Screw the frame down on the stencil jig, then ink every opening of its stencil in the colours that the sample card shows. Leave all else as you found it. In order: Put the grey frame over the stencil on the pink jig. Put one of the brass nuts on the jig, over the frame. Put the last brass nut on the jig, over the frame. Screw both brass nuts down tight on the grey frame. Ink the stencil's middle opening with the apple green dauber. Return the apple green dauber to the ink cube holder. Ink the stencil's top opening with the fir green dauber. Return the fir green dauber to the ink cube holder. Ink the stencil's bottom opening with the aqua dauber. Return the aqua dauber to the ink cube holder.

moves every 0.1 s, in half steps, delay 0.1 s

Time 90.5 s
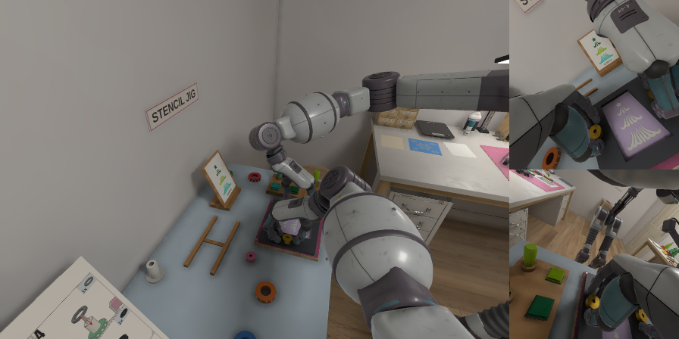C535 R540640410501600500585499447032t521532653i534584654m509584654e611566466 L528641373500600500595500469031t522468653i534417654m509416654e556570249

R500502500500504500500t500504500i500495500m500495500 Lt500496500i500505500m500505500
Rt500499500i500495500m500495500 L500500500500504500500t500502500i499500500m500505500
R502502499500510500500t500498500i499500500m500495500 L500502500500510500500i500499500m500505500
R500502500500544500500t501513497i499495498m500495498e530498525 L500502500500544500500t500493499i499504499m499502499
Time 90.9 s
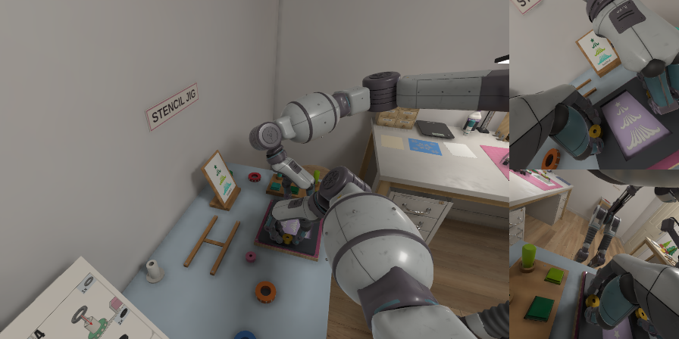C535 R540640410501600500584499445024t521534653i534578655m509578655e612566466 L528641373500600500594500467024t522466653i534421655m509422655e556569249

R499502503503582501500t503528492i498489496m500491495 L502502499499580498500t501482496i499510498m499507497
R502500503500594500500t504537486i498483494m499486492 L502500499501592497500t502475492i498513496m499510495e499446453
R503500501498586501500 L503500501502586499500t502474491i498515495m499511495
R503500501498578501500t506535487i497482494m499484493e568492544 L503500501502580499500t503471490i498518494m499513494e490430490
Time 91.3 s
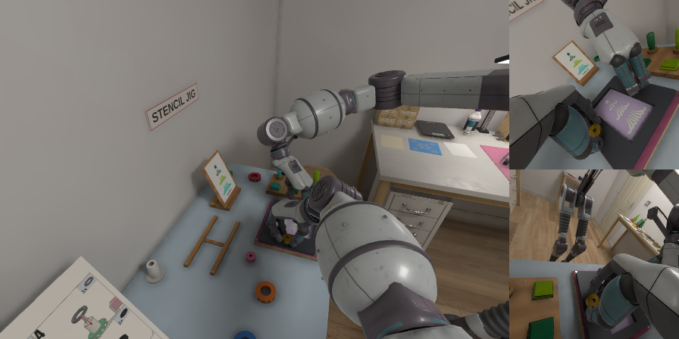C535 R540640410501600501551501414019t520537653i534577654m509576654e621566473 L528641373500600499570499429019t522463653i534421655m509424654e556563242

R502500499498570501500 L502500499503570498500t504468487i497519493m500515493e486430508
R502500499499562503500 L500498500503560496500t505468487
R502500499499556503500 L501498502501554497500
R502500499498552501500 L503498501499552498500i497519493
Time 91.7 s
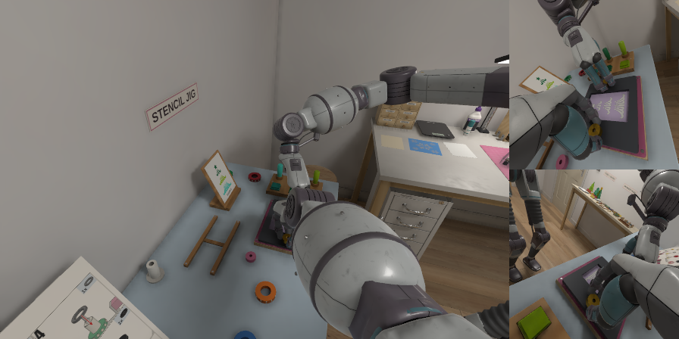C535 R540640410501600501503501400019t520538653i534577654m508576654e633564480 L528642373500600500527500404018t521461652i534422654m508424653e554550242

R502500499498554501500e541476525 L503498501500554500500e496514518
R502500499501558502500 L504498503500558500500
R502500499501562502500 L505498502500562500500
R502500499501564502500 L505498502501564497500e500544537
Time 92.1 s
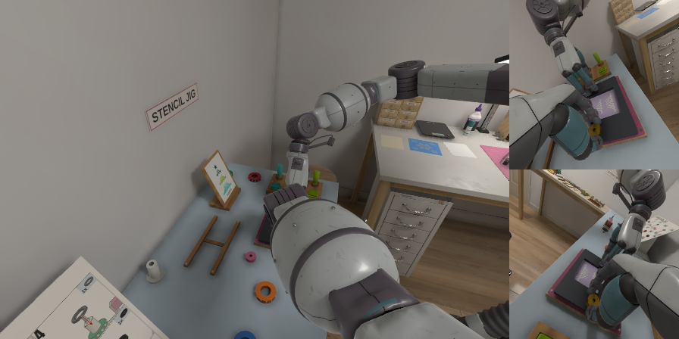C535 R540640410501600500464501407019t520538653i534577654m508576654e642560485 L527641373499600500489500401018t522462652i535422654m509425653e553553245

R503500501501564502500 L505498502499566498500
R502500499501562502500 L505498502499566498500
R502502499500562500500e529514507 L505498502497564499500e494518563
R502502499500564500500e531540501 L505498502497564499500
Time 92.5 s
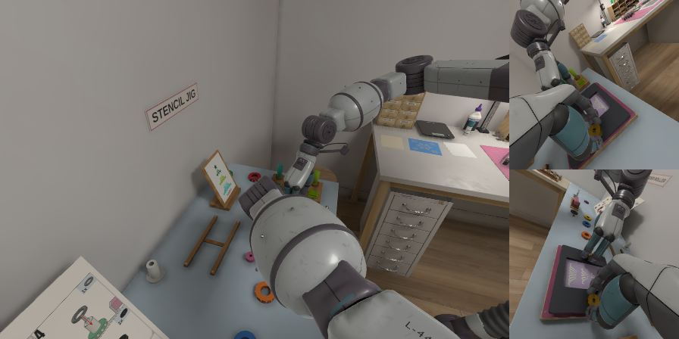C535 R540640410501600501427501431019t520537653i534577654m508576654e649558488 L527642373500600501446501416018t521462652i535422654m509425653e553561253

R502502499501568502500e529560495 L507498501497568499500
R502502499501572502500e519564489 L506498499497574499500
R502502499503576501500t507535486 L506498499497578499500
R502502499503582501500 L504498500498582501500e501490596
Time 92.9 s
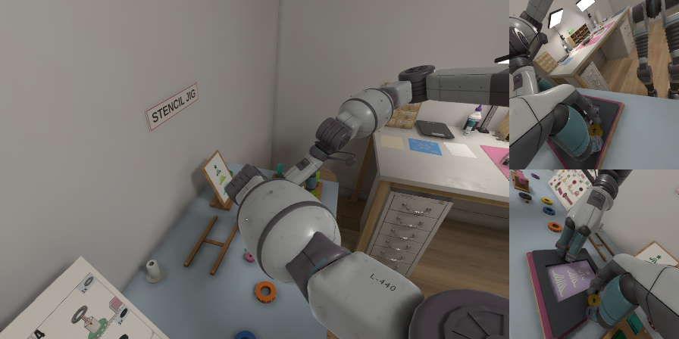C535 R540640410501600499404501473019t520537653i534577654m508576654e654567488 L528642373500600501413501450018t521463652i534423654m509425653e552562268

R502502499504588500500 L504498500497590502500
R500502500504596500500 L504498500497596502500t504466487m499513494e507480602
R500502500503604498500 L504498500496604500500
R500500500503596498500e422552447 L504498500496596500500e508476580
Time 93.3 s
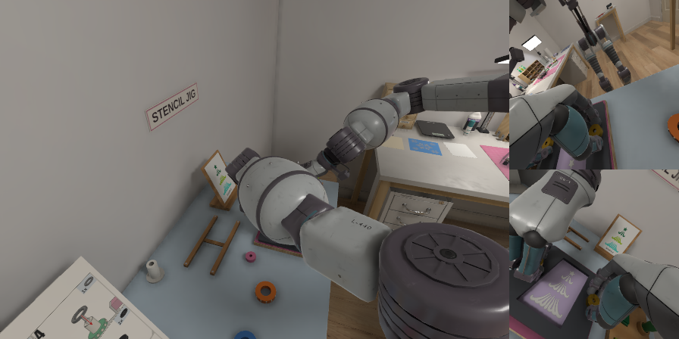C535 R540640410500600499406501533019t521537653i534577654m508576654e649577482 L528642374500600502400500510018t522463652i534423654m509426653e553560287

R500500500506560499500 L503498498496560500500
hold
R500500500503504498500 L502498499497504502500
L502498499
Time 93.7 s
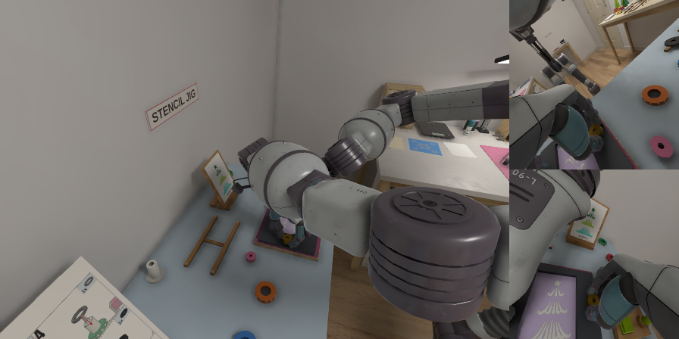C535 R540640410499600500430500571019t521537653i534577654m508575654e639584476 L528642374501600501415500552017t523463652i535423654m508427653e554557297

Rt504524492i498488496m500490496 Lt501477493i497512496m500507497
R499500503501498497500t501506499i499497499m500498499 L502498499498498501500t500495499i499503499m500502499
Rt500499500i500501500m500501500 Lt500501500i500499500m500499500
R501500502500496500500 L502496499498496501500
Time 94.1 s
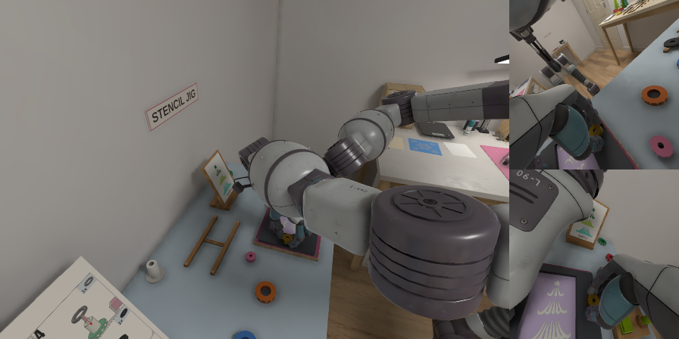C535 R540640410500600500430500571020t521536653i534577654m509576654e639584475 L528642374500600500415500552019t523464653i534422654m508426653e554557298

R501500502500496500500i500501500m500501500 Lt500500499m500499500
R501500502500496500500t500500499i500501500 L501498497498496501500i500499500
R500498500500484500500t500498500i500503500m500503500 L499498498500484500500t500502500i500497500m500496500
R499500498500444500500t500497500i500505500m500506500e540460535 L499500498500442500500t500503500i500496500e495514459
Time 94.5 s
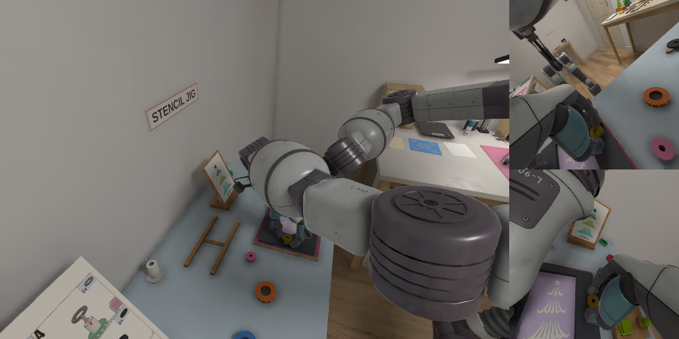C535 R540640411500600500428500569024t521534653i534579655m509577654e639584476 L529641374500600500414500550023t523466653i535420654m508425653e554557297

R500500500499406498500t500497500 L498500497500406500500t500503500i500498500
R503498501497396499500t500499500 L497500495500396500500t500501500m500498500e490518405
R502498499496402500500 L500498496502402499500m500497500
R500498500494410501500t500501500 L499498498502410499500t499499501i499499500m501496501e496510399
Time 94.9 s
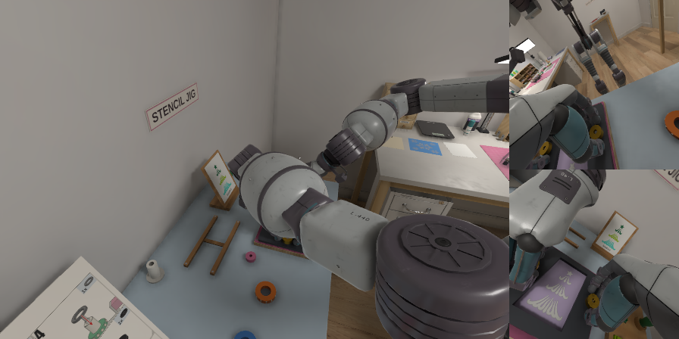C535 R540640410502600501403501523032t521531653i534584655m509583654e649575484 L528641374499600499400499499029t522469653i535417654m508421653e552561285

R498500501496418500500 L499500498502418499500
R498498501497424502500e503452514 L499498498502424499500e503502411
R500500500496430500500e488442511 L499500498502428499500m500499500
R497498504496434500500e478446506 L499500498503434501500
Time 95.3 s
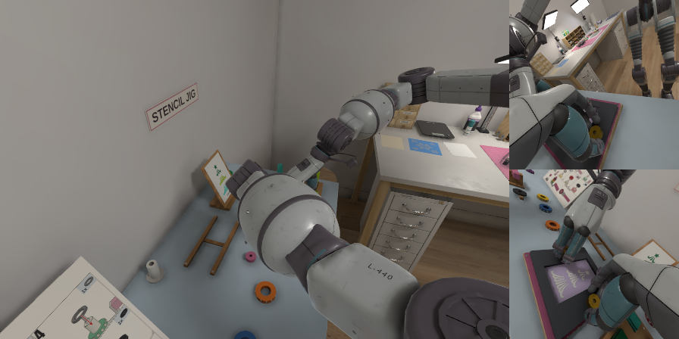C535 R540640410501600502407502464032t521532653i534584655m509583654e653566488 L528641373500600498418499443031t522468653i534416654m509417654e552562266

R498500501497438499500 L501500497503436501500
R498500501497438499500 L499498498503438501500e506484433
R500500500497438499500 L499498498503438501500e501462444
R498500501497440499500 L500500500503440501500e499448457
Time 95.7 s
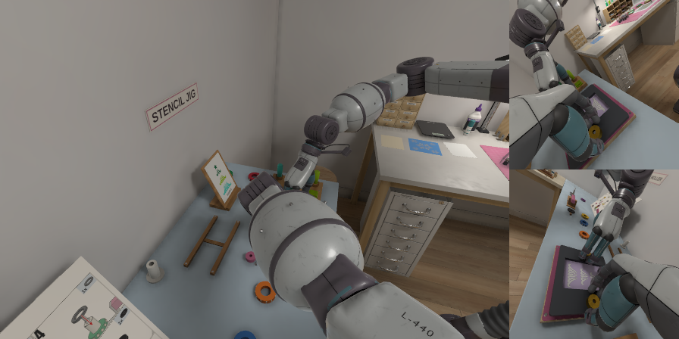C535 R540640410500600501432501427031t521532653i534584655m509583654e649559488 L528641373500600499452499412031t522468654i534416654m509416654e553559253

R497498499497440499500 L499498498503440501500
R499500498499440498500 L501500497500440500500
R499500498499444498500e453510478 L501502497500444500500e495430491
R499498498499448498500 L502500499501448502500
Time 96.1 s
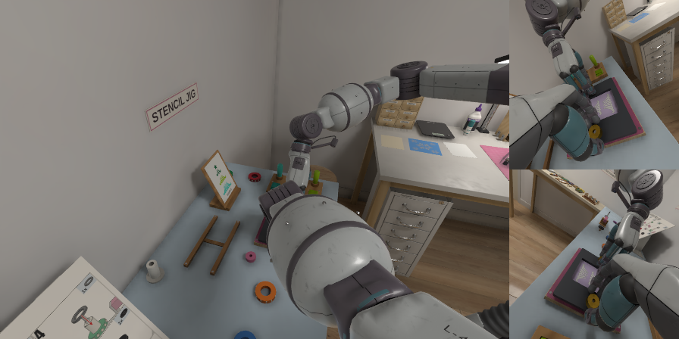C535 R540640410500600500469500405031t521532653i534584655m509583654e642562485 L528641373500600499493499400031t522468654i534416654m509416654e552548246

R500500500499450498500 L502500499501452502500e501472493
R502502499501452497500 L503500501500454500500e506526478
R500502500502452499500 L502502499502452499500e512568468
R498500497502440499500 L500500500500440500500e519604469
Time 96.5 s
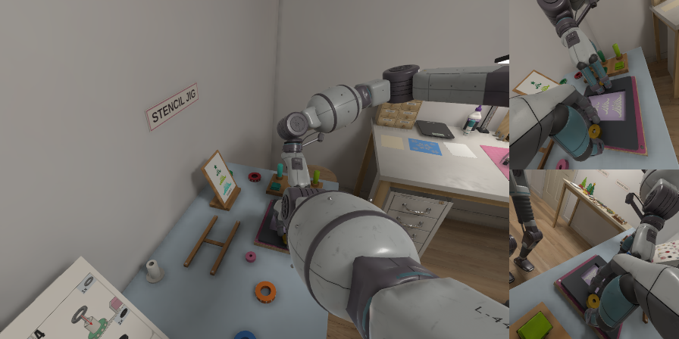C535 R540640410500600499504499400031t521532653i534584655m509583654e634564480 L528641373500600499528499404031t522468654i534416654m509416654e552542245

R499500498501426497500 L499500498499426503500e523616480
R499500498501416497500 L497500499499414503500
R498498501500406500500e420498446 L496498500499404503500
R500500500502402499500 L499498503499402503500
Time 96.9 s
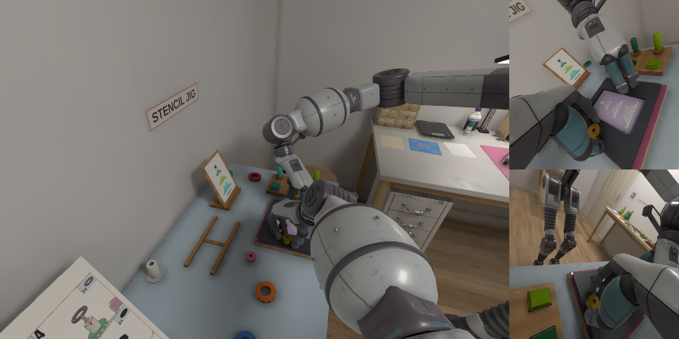C535 R540640410500600499551499414031t521532653i534584655m509583654e621565473 L528641372501600500570499429031t522468654i534416654m509416654e556562241

R500498500502432499500 L502500503499432503500e498534549
R499500498503470498500
L499498498497494502500
hold
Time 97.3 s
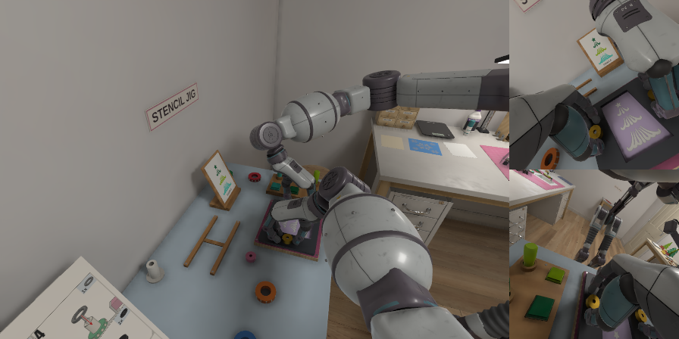C535 R540640410500600499585500447031t521532653i534584655m509583654e612565466 L528641373500600501595500469031t521468654i534416654m509416654e556570249

hold
R500502500500502500500t500501500i499498500m500499500 L500502500500502500500t500497500i500501500m500501500
Rt500504500i499495500m500496500 L500504500t500494500i500504500m500504500
R500502500500504500500t500504500i500495500 L502504499500504500500t500494500i500505500m500504500
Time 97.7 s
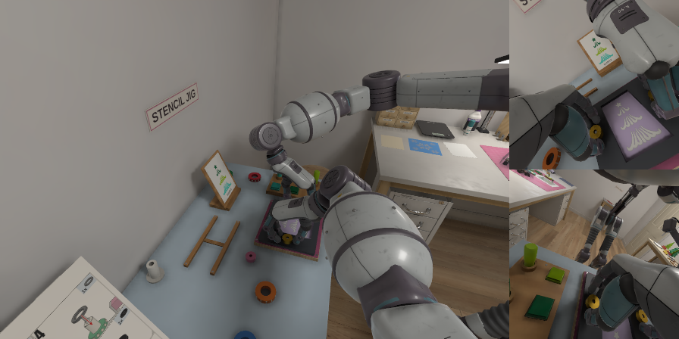C535 R540640410500600500585500447031t521532653i534584655m509583654e611565466 L528641373500600500595500469030t522468654i534416654m509417654e556570249

Rt500504500i500495500m500496500 Lt500500499i500505500m500505500
R501502502500504500500t500499500i500495500m500496500 L500500500500504500500t500501499i500505500m500504500
R500502500500510500500i500499500m500495500 L498502501500510500500i500500499m500504501
R500502500500544500500t501506499i500496499m500498499e529500523 L500502500499544498500t500499500i500501500m501500500
